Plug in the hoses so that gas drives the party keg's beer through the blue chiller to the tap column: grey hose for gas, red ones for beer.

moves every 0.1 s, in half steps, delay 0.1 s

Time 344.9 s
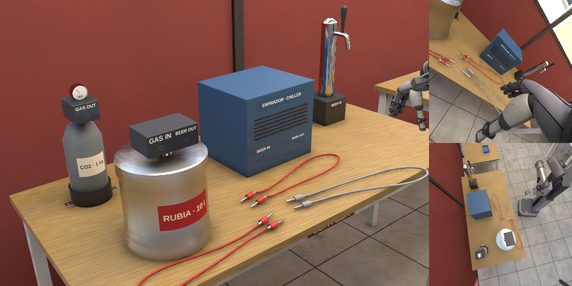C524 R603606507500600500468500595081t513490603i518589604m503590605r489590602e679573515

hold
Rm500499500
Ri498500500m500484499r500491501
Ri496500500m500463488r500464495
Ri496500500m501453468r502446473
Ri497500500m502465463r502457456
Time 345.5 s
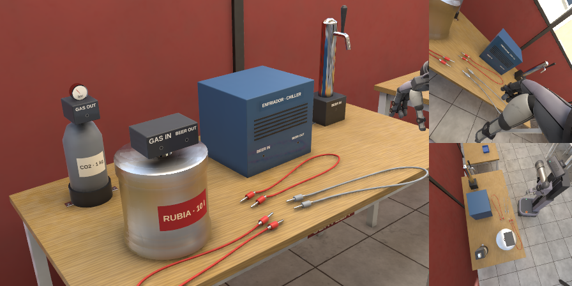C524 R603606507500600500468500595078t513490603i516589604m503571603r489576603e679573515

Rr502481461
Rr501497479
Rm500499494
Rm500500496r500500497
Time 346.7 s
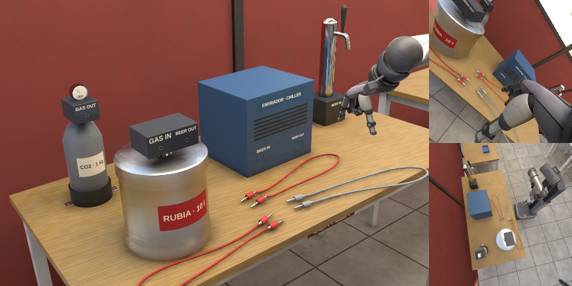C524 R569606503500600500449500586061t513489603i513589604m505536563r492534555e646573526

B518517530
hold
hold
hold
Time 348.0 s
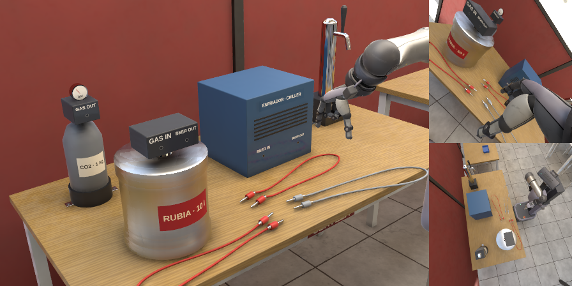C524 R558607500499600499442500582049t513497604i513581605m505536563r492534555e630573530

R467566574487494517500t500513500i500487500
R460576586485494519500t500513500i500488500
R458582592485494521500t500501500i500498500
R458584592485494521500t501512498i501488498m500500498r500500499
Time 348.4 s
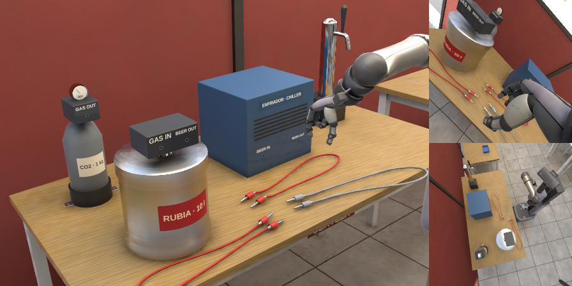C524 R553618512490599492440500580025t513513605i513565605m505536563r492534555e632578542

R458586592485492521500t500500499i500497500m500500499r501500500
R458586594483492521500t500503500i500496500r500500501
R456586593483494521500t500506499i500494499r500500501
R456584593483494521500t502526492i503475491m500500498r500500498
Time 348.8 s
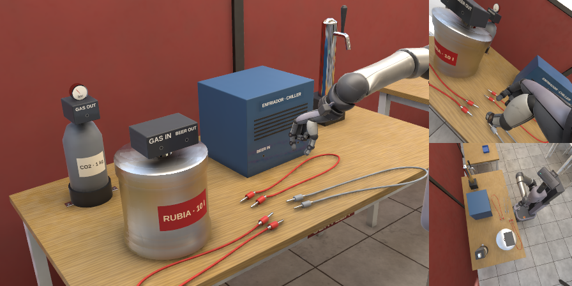C524 R544633528478596482436500577018t513517604i513559605m505536561r492534555e635588557

R456584593485494521500t500502500i500498500m500500501r500500499
R458584594485494521500t499493502i499509502
R458586592483494521500r500500501
R456586591483494521500
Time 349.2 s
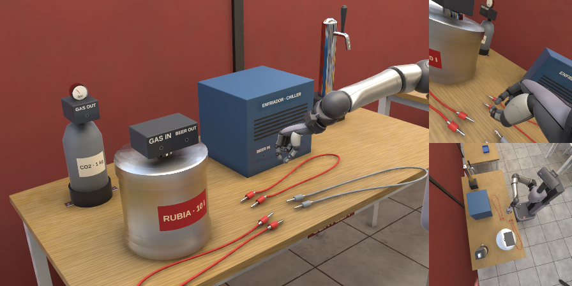C524 R537645542469591472434500575000t514529602i514548603m505536561r492534554e637601567

R456586593483492521500
R456584591483494519500
R461578584483494517500
R465568572485496515500
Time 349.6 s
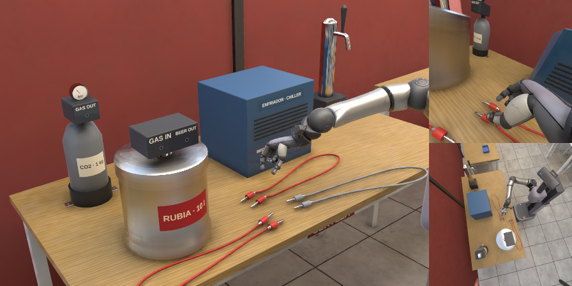C524 R528662560459582459430500571016t512519604i513559605m505536562r492534555e637616573

R474550554489496513500
R484532537493498510500
R491516519
hold
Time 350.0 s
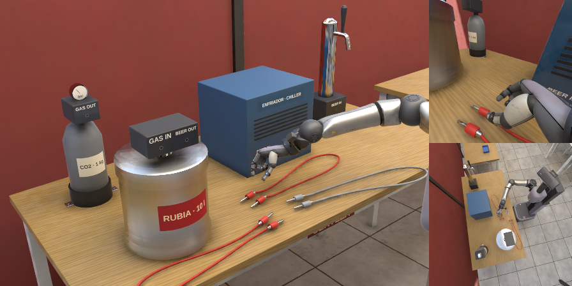C524 R523673571454575452428500569016t512519604i513559605m505536562r492534555e634627574

hold
R500498498
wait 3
R500496496
hold
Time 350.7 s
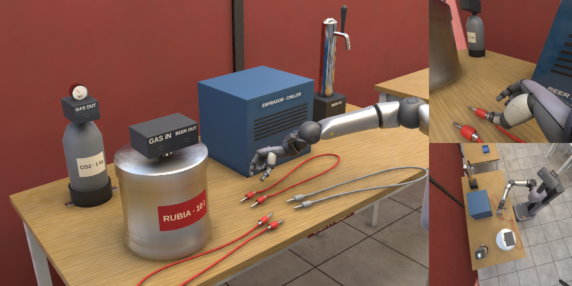C524 R523673572453574452428500569016t512519604i513559605m505536562r492534555e634629574

R500496496
hold
hold
R498504494
R493510492
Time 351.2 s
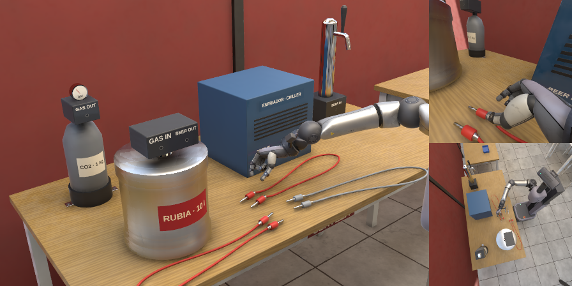C524 R523673572453574452428500570016t512519604i513559605m505536562r492534555e634628574

R487524485
R479532481
R477538477
R477540479
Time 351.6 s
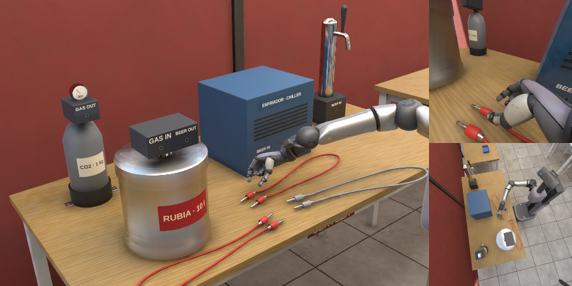C524 R521676570454574452428500569016t512519604i513559605m505536562r492534555e632630573

R483538481
R487530485
R491522489
R494514494
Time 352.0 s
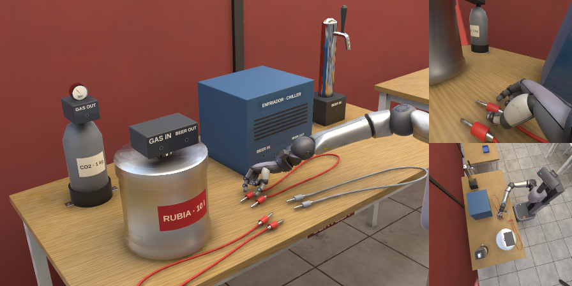C524 R517683567453574452428500569016t512519604i513559605m505536562r492534555e628633571

R496506496
hold
R500500498
hold
hold
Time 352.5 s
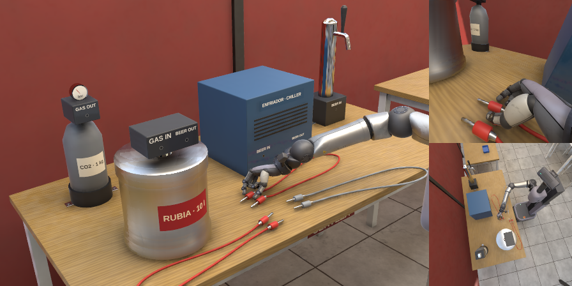C524 R516685566453574452428500569016t512519604i513559605m505536562r492534555e626634570

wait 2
R500502498
R500506498
R500508498
R500510498
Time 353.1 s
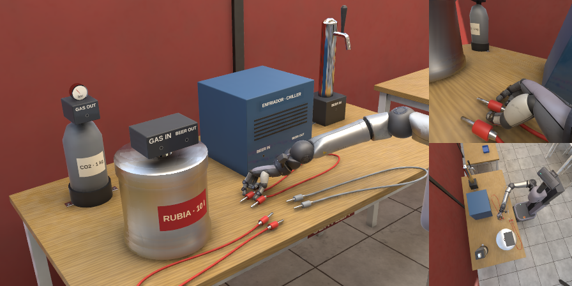C524 R516686566453574452428500569016t513519604i513559605m505536562r492534555e626634570

R500498498t500501500
hold
hold
Rt499500500
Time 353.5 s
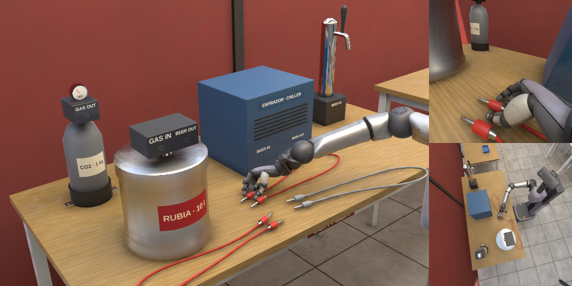C524 R517686566453574452428500569015t513520604i513559605m505536562r492534555e626634570

hold
hold
R502496500
R504494500
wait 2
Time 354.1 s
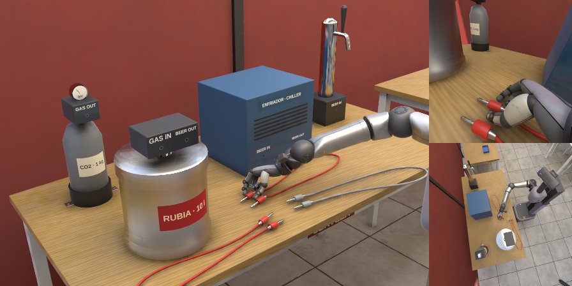C524 R517686566453574452428500569015t513520604i513559605m505536562r492534555e627634570

R500496498
hold
hold
Rt500504500i500498500
Rt500505500i500497500
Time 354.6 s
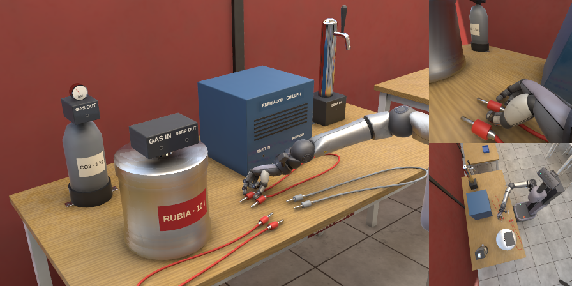C524 R517685566453574452428500569015t513520604i513559605m505536562r492534555e627634571

hold
Rt500504500i500497500
Rt500504500i500497500
Rt500504500i500497500
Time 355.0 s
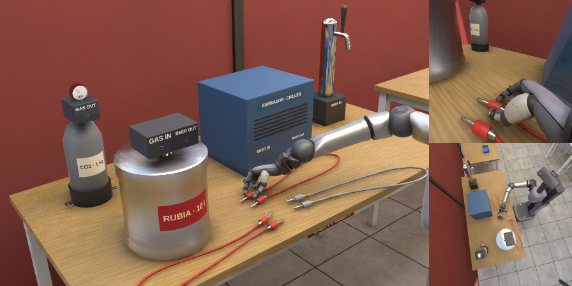C524 R517685566453574452428500569008t513525604i513556605m505536562r492534555e627634571

Rt500504500i500497500
Rt500504499
Rt501514495i502487496m500500498r500500498
Rt503523490i504477491m500500497
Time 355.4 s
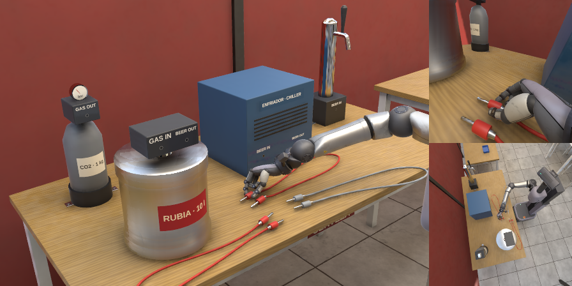C524 R517685566453574452428500569005t513528605i513555605m505536562r492534555e627634571

Rt503525488i505474488r500500497
Rt503525488i505474488m500500497
R500500500i505474488r500500498
Rm500500497r500500498
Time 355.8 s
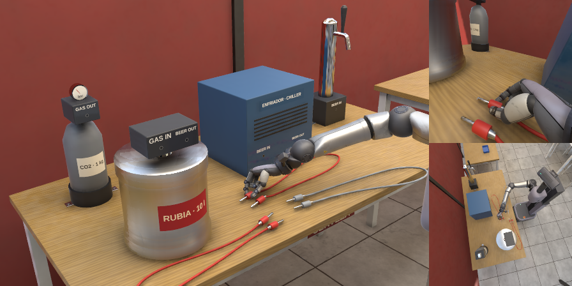C524 R517685566453574452428500569002t513530604i513553605m505536559r492534552e627634571

Rt502524489r500500498
R500500498
Rm500500497r500500498
hold
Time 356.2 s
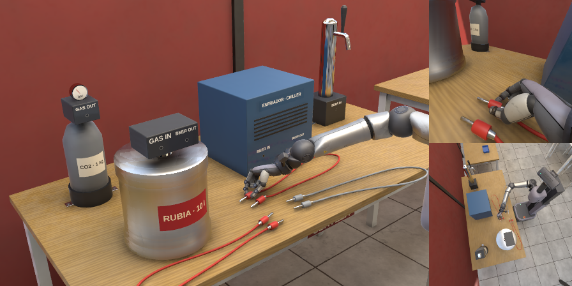C524 R517685566453574452428500570003t513530604i513553605m505536556r492534550e627634571

hold
R502488500m500501498r500501499
R504474502
R509450509500504500500
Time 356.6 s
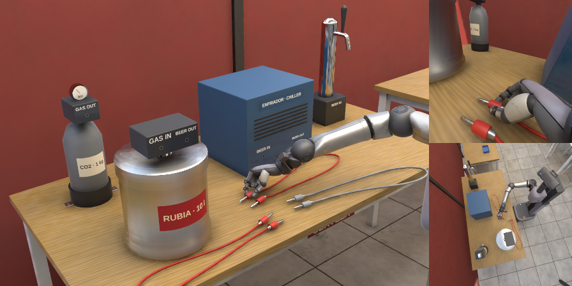C524 R517685566453574452428500570003t513530604i513553605m505537553r492534548e627633571

R515436511498508498500r500501499
R523432516496518496500
R527442520494528494500
R531462522491542491500
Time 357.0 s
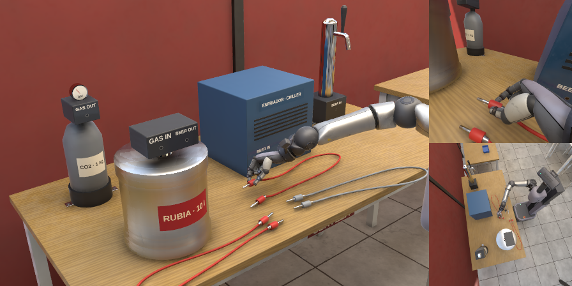C524 R520674569451574454433502574003t513530604i513553605m505538553r492535547e630627572

R533480522487554489500
R533492522485562491500
R533498522482564493500
R535500522482566495500e502494500
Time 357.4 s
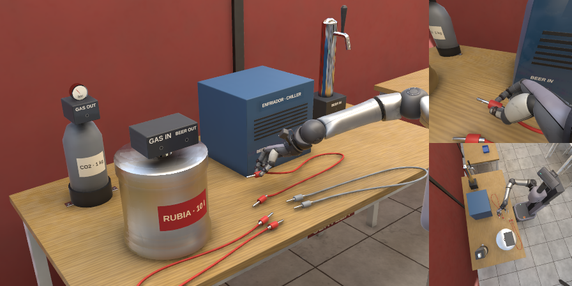C524 R525671573443574465460512591003t512530604i513553605m505538553r492536547e633621573

R535502522480566495500e500500500
R535502522480566497500
R533502522480564499500
R533502520482564501500
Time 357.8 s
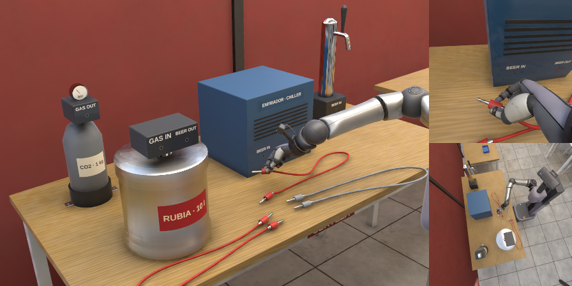C524 R531671578434572481499524597003t512530604i513553605m505538553r492536547e634620573

R533502520482564503500
R533502520482566505500
R533502520482566507500
R533502520481564509500
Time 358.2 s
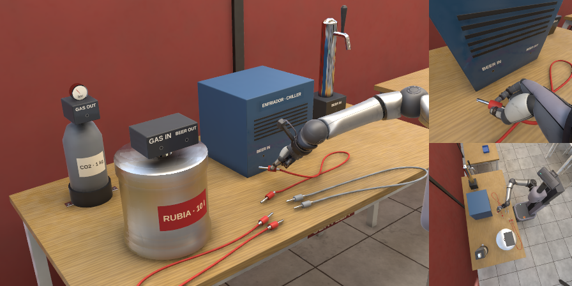C524 R537672583428570501535535587003t512530604i513553605m505538553r492536547e633620572

R531502520483564509500
R529502518485558509500
R525502516489552509500t505524489r499501499
R519500511492538507500
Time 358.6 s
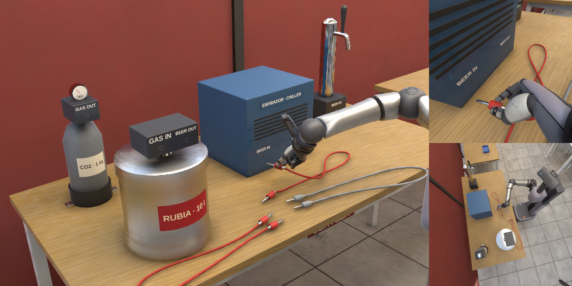C524 R542672587429567521561546564003t511530604i513553605m505538553r492536547e631620571

R513500509496526506500
R506498502498514504500
hold
R500498498500502500500
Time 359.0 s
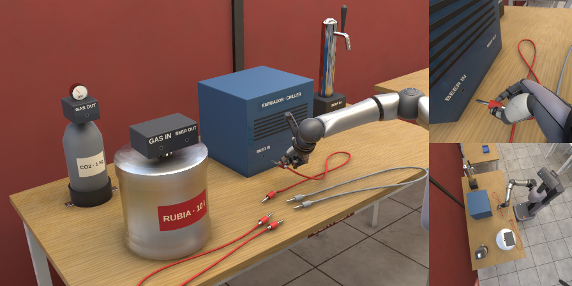C524 R544673589430565530569550553003t511530604i513553605m505538553r491537546e630621571

hold
hold
Rt506524489
hold
R496498504498504500500
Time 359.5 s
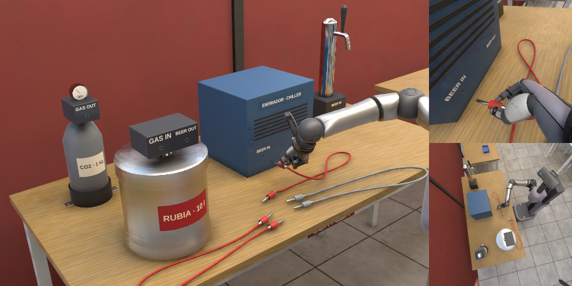C524 R544673589430565530569550553003t512530604i513553605m505538553r491537546e630621571

R489498509498508498500
R481496521496514498500
R476496527496518496500
R478496527496516498500
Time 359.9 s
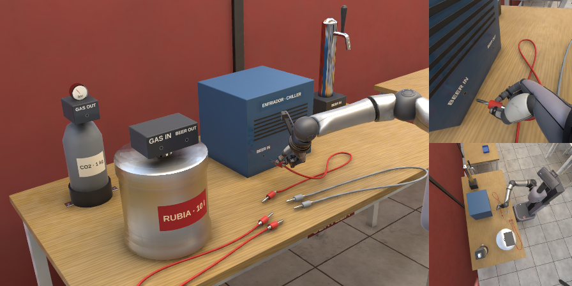C524 R543672591432566532572550549003t512530604i513553605m505538553r491537546e628621570

R483498519496512498500
R491498509498508500500
hold
R500496500
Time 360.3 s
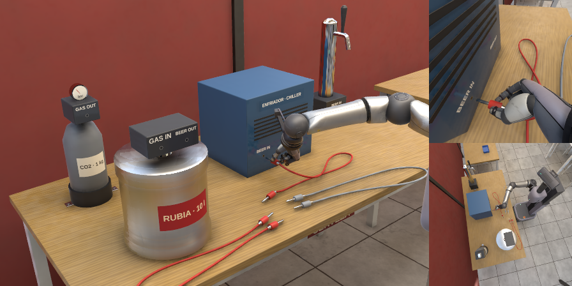C524 R539672595436568536576550541003t512530604i513553605m505538553r491537546e622622567

hold
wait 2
R496498502
R492496505
R490496507
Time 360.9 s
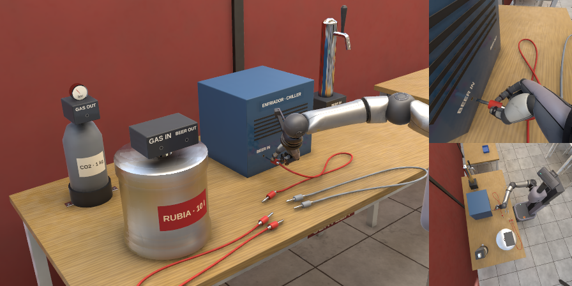C524 R539672596436568536576550541003t512530604i513553605m505538553r491537546e622622567

R491496509
R491498509
R493498510
R494498506
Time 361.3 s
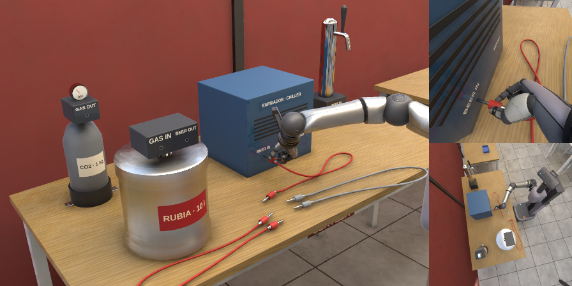C524 R538672598436568536576550541003t512530604i513553605m505538553r491537546e620623566

hold
hold
hold
R498500504
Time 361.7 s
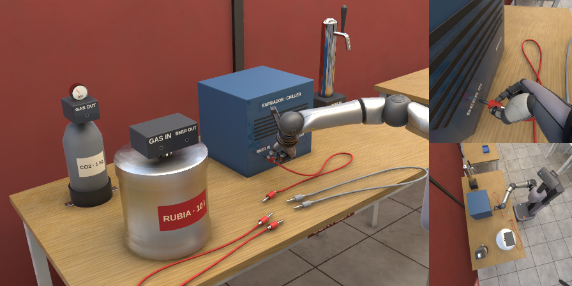C524 R537672598436568536576550541003t513530604i513553605m505538553r491537546e620623565

R494500508
R489498511
R489496511t506524489i505474487
R487496509
